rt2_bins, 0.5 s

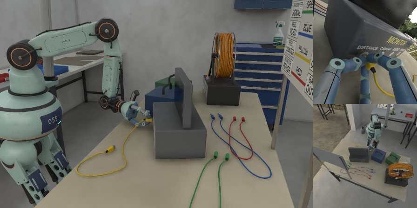R 524 77 48, 93 -34 -12, -34 -94 -1, 4, tips 0 -4 143, 10 6 145, -12 7 145. Base. Camera 843 -911 493, -26 90 -34, 96 27 0

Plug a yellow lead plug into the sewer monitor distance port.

0 131 129 128 126 127 129 221 128 126 130 129 129 129 128 129 128 128 128 128
